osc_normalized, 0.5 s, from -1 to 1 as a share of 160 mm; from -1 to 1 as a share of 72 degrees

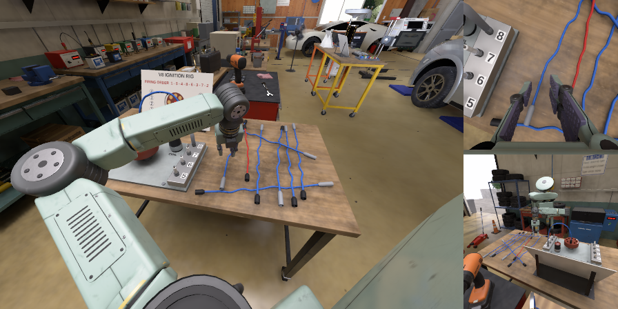R 649 -246 959, 34 -9 -93, -28 -96 -1, 33. Base. Head -29 41. Camera 230 -40 1352, 66 -36 -66, -48 -88 0

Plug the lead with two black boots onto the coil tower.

[-0.429, -0.234, -0.068, 0.180, 0.391, -0.204, 0.45, 0.000, 0.000, 0.000, 0.000, 0.000]
